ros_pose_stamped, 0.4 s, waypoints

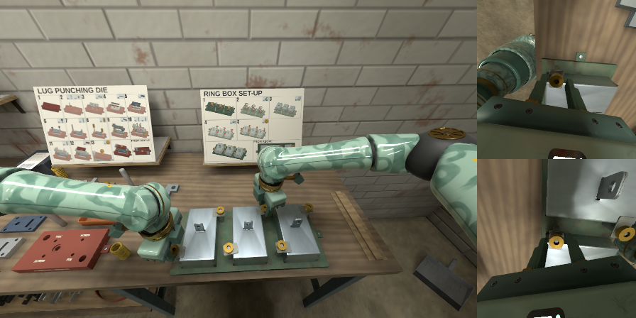R 442 -110 86, 0 0 -100, -95 -32 0, 36. L 324 166 92, 0 0 -100, 99 -15 0, 36. Base. Camera 138 -4 571, 76 -4 -65, -5 -100 0
right_pose: {position: {x: 0.4419, y: -0.1101, z: 0.0857}, orientation: {x: -0.814, y: 0.581, z: 0.001, w: 0.002}}
right_gripper: {position: 0.0363}
left_pose: {position: {x: 0.3235, y: 0.1662, z: 0.0916}, orientation: {x: -0.758, y: -0.652, z: 0.001, w: 0.000}}
left_gripper: {position: 0.0359}
base: {forward: 0.0000, left: 0.0000, turn_left: 0.000}

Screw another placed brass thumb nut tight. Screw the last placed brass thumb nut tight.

right_pose: {position: {x: 0.4419, y: -0.1101, z: 0.0852}, orientation: {x: -0.985, y: 0.170, z: -0.002, w: 0.003}}
left_pose: {position: {x: 0.3238, y: 0.1662, z: 0.0920}, orientation: {x: -0.399, y: -0.917, z: 0.000, w: 0.000}}
base: {forward: 0.0000, left: 0.0001, turn_left: 0.000}
